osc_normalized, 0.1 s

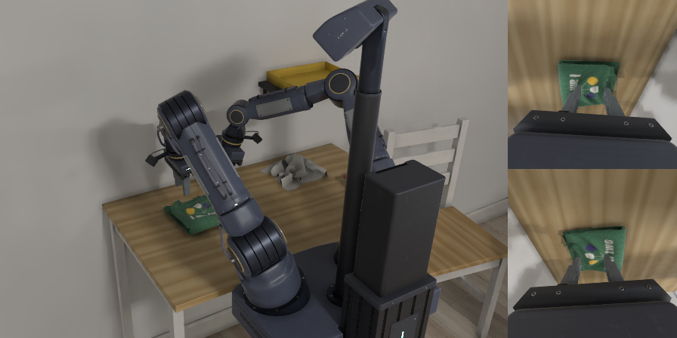R 548 39 130, 13 24 -96, -99 1 -13, 43. L 546 168 130, 15 -13 -98, 99 4 14, 43. Base. Camera -839 767 985, 75 -46 -47, -52 -86 2

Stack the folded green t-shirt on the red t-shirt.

[-0.115, -0.003, -0.044, -0.002, 0.002, -0.009, 0.16, -0.107, -0.001, -0.043, 0.001, -0.002, -0.011, 0.17, 0.000, 0.000, 0.000]
